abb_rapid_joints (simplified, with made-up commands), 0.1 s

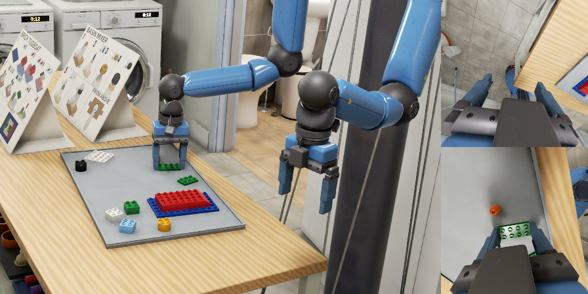R joints 30 -8 91 0 -82 92, 336 -364 23, 0 0 -100, -85 53 0, 63. L joints 2 11 101 0 -113 -2, 495 229 207, 0 0 -100, 0 -100 0, 94. Torso joints 845. Base. Camera 1514 974 808, -67 -65 -38, -71 70 7
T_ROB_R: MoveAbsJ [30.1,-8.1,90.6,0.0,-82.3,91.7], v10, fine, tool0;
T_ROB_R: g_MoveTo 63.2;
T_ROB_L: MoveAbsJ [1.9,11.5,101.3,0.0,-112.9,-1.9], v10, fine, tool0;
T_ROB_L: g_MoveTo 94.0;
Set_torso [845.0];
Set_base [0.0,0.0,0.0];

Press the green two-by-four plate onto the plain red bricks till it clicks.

T_ROB_R: g_MoveTo 51.6;
Set_base [0.1,0.1,0.0];
